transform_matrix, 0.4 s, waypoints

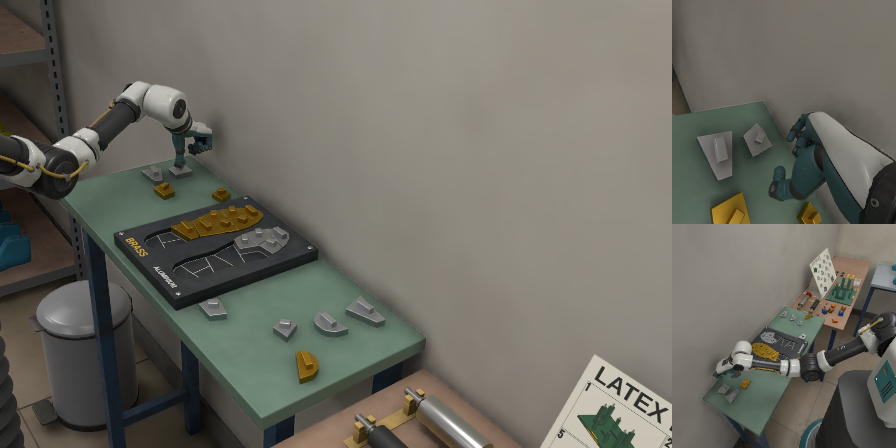R 684 -183 53, 6 1 -100, 99 13 7, 26, tips 16 19 107, 16 75 108, 6 43 74, -10 40 66, -21 39 60. Base. Camera -616 -1162 829, 79 35 -50, 44 -89 7
matrix: -0.132 0.989 0.065 0.684 0.991 0.131 0.011 -0.183 0.003 0.066 -0.998 0.053; gripper: 0.026; thumb: 0.016 0.019 0.107; index: 0.016 0.075 0.108; middle: 0.006 0.043 0.074; ring: -0.010 0.040 0.066; little: -0.021 0.039 0.060
base: 0.000 0.000 0.000

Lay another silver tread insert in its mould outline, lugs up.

matrix: -0.132 0.989 0.065 0.684 0.991 0.131 0.010 -0.181 0.001 0.066 -0.998 0.053; thumb: 0.017 0.019 0.107; ring: -0.010 0.041 0.066
base: 0.009 -0.012 0.079
